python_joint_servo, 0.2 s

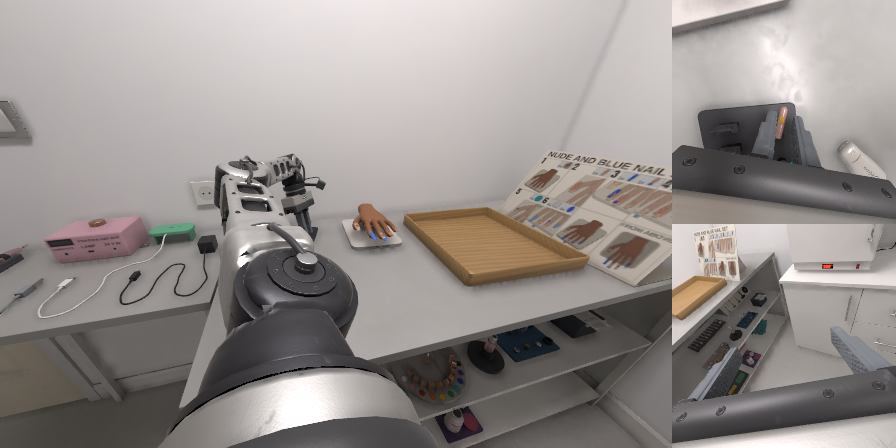R joints -4 60 47 135 -85 75 0, 379 -301 242, 76 49 -42, 55 -84 0, 110. L joints 74 109 -89 42 -60 95 -101, 100 729 49, 18 -26 -95, -55 -83 12, 18. Torso joints 313. Base. Head 78 27. Camera 59 89 396, 19 87 -45, 98 -21 0
right.servo_j([-0.070, 1.048, 0.812, 2.350, -1.485, 1.302, -0.004])
right.gripper.move(0.110)
left.servo_j([1.285, 1.911, -1.555, 0.730, -1.046, 1.651, -1.760])
left.gripper.move(0.018)
torso.move(0.313)
base.move(0.000, 0.000, 0.000)
head.move(1.360, 0.471)

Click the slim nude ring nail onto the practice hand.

left.servo_j([1.286, 1.916, -1.557, 0.740, -1.045, 1.647, -1.755])
